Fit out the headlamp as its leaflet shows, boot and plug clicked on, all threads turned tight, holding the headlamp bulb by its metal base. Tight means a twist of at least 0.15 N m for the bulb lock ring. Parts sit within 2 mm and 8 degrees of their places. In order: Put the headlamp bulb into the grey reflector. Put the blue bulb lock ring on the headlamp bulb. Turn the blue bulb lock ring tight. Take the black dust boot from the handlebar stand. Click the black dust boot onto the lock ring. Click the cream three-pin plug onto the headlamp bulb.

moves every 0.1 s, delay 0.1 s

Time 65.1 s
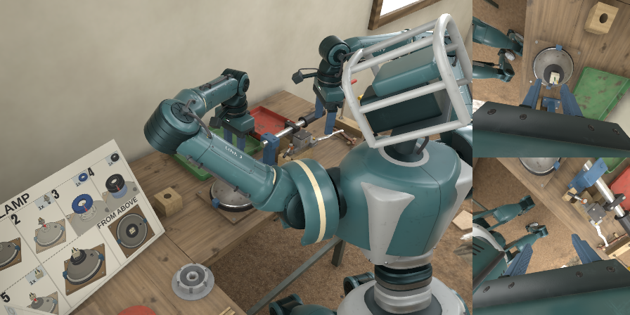C538 R560658486500600500485500599078e634606502 L497670473500600501432499574038e468608402

L498481473
L498489481
L499496490
hold
hold
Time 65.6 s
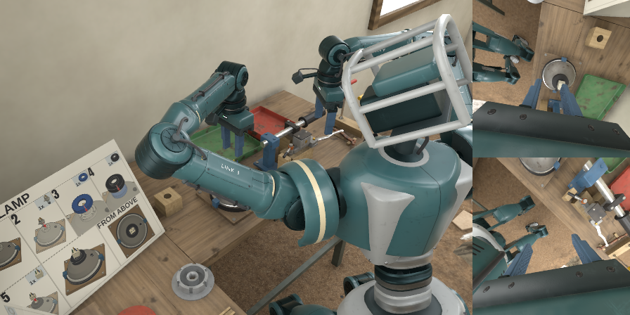C538 R560658486500600500485500599078e634606502 L497663463500600500433500574038e466611394

hold
hold
hold
hold
hold
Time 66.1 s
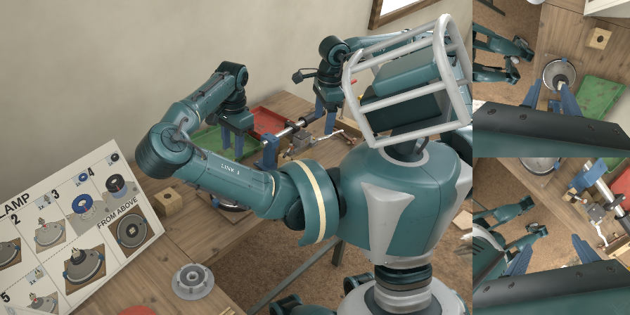C538 R560658486500600500485500599078e634606502 L497663463500600500432500574038e466611394

hold
hold
hold
hold
hold
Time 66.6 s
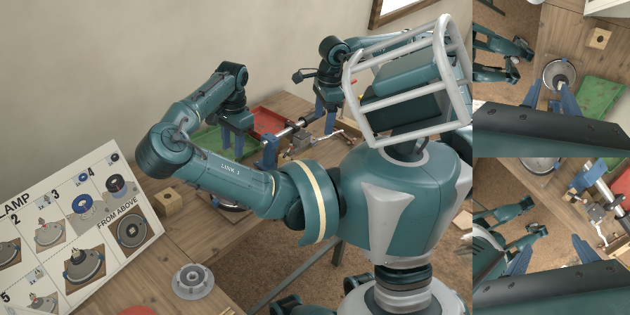C538 R560658486500600500485500599078e634606502 L497663463500600500432500574038e466611394

done
